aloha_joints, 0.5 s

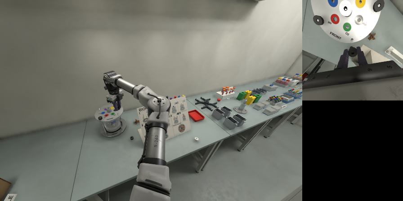R joints 35 100 -87 68 -81 97 -13, 865 -3 259, -1 -1 -100, 73 -68 0, 25. Torso joints 690. Base. Camera 254 -30 700, 78 -28 -56, -34 -94 0
[0.605, 1.750, -1.519, 1.184, -1.421, 1.698, -0.229, 0.23, 0.690, 0.000, 0.000, 0.000]

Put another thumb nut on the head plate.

[0.602, 1.711, -1.547, 1.193, -1.450, 1.653, -0.228, 0.00, 0.690, 0.000, 0.000, 0.000]
